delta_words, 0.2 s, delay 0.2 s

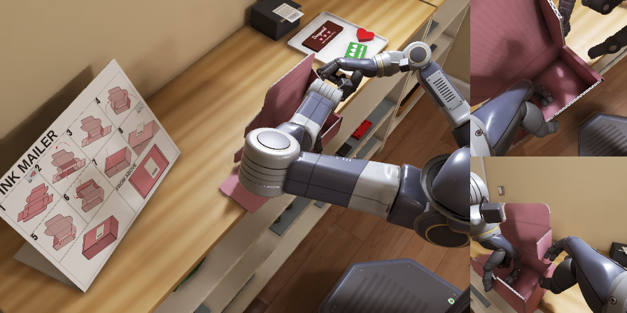R 248 913 927, -60 68 -42, -79 -43 43, 39, tips 15 19 124, 23 71 125, 6 74 125, -10 41 66, -21 39 60. L 199 993 807, 31 93 -20, 62 -36 -70, 38, tips 14 -16 124, 23 -69 124, 6 -68 123, -10 -41 64, -21 -39 59. Base. Camera 1816, 1 79 62, 100 -1 0

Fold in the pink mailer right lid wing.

R left 19 up 2 near 11 tipaway 17 ccw 4 tipleft 4 open 1t500500500i501501500m500499500r500500500l500500500 L right 2 down 8 near 4 tipnear 1 tipright 1 open 1t500497500i501496501m500496502l500500500 B500500500
